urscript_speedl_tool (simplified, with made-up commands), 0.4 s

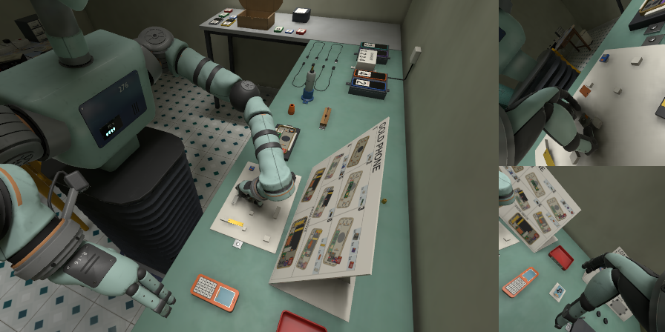R -164 361 99, 0 100 0, 93 0 -38, 81, tips 13 -10 103, 18 89 104, 3 90 105. L -13 629 428, 0 100 0, 81 0 -59, 21, tips 13 -16 90, 14 -63 91, 6 -36 62. Base. Camera 629, -2 74 68, 100 2 0

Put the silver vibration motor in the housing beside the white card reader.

right: speedl(in_tool([0.000, 0.000, 0.000, 0.00, 0.00, 0.00]), a=5)
right: rq_move(0)
right: set_thumb([0.000, 0.000, 0.000])
right: set_index([0.000, 0.000, 0.000])
right: set_middle([0.000, 0.000, 0.000])
left: speedl(in_tool([0.000, 0.000, 0.000, 0.00, 0.00, 0.00]), a=5)
left: rq_move(213)
left: set_thumb([0.002, -0.013, 0.000])
left: set_index([0.003, 0.011, -0.001])
left: set_middle([0.000, 0.000, 0.000])
set_base([0.000, 0.000, 0.000])
